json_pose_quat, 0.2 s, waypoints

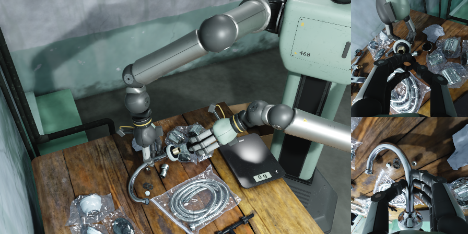R 543 -424 82, 11 22 -97, -94 -30 -17, 11, tips 0 -15 144, 23 11 146, 0 14 145, -23 10 145. L 475 -294 147, 36 -72 -59, -90 -9 -43, 22, tips 0 15 144, 23 -5 143, 0 -25 148, -23 -4 142. Camera 1275 13 1111, -65 -31 -70, -42 91 -1
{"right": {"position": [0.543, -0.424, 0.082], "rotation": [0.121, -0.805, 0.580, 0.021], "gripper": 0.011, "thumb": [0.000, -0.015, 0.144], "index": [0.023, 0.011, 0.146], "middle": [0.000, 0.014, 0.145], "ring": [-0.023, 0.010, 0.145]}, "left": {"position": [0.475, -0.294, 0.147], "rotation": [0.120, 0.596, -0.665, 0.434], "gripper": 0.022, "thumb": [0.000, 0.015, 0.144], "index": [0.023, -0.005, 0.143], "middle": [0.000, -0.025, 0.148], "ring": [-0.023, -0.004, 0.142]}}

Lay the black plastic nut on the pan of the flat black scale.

{"right": {"position": [0.545, -0.427, 0.121], "gripper": 0.000, "thumb": [0.000, 0.003, 0.136], "index": [0.023, 0.008, 0.146], "middle": [0.000, -0.008, 0.134], "ring": [-0.023, -0.003, 0.139]}, "left": {"position": [0.459, -0.276, 0.145], "rotation": [0.109, 0.575, -0.711, 0.391], "gripper": 0.007, "thumb": [0.000, -0.001, 0.137], "index": [0.023, -0.004, 0.142], "middle": [0.000, 0.004, 0.137], "ring": [-0.023, -0.003, 0.142]}}
